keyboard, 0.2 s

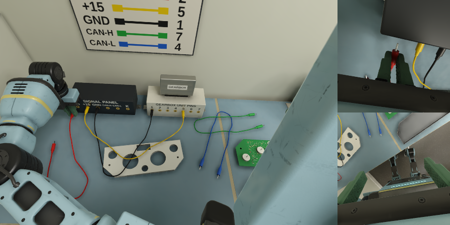R 272 224 159, 0 100 0, 93 0 -36, 110. L -363 599 445, 1 100 0, 100 -1 -1, 11. Base. Camera 662, 4 79 61, 100 -5 0

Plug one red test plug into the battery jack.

L> f8 w6 x11
